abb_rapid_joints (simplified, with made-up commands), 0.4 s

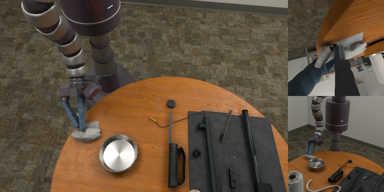R joints 36 33 11 27 -22 -26 1, 468 -372 21, 67 -45 -59, 63 77 13, 2. Torso joints 378. Camera 908 -386 873, -40 33 -86, 62 78 1
MoveAbsJ [35.7,32.9,11.4,27.0,-22.1,-26.5,1.4], v10, fine, tool0;
g_MoveTo 1.9;
Set_torso [377.5];

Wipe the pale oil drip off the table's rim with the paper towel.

MoveAbsJ [32.4,33.0,10.5,25.5,-18.9,-24.9,4.4], v100, fine, tool0;
g_MoveTo 0.1;
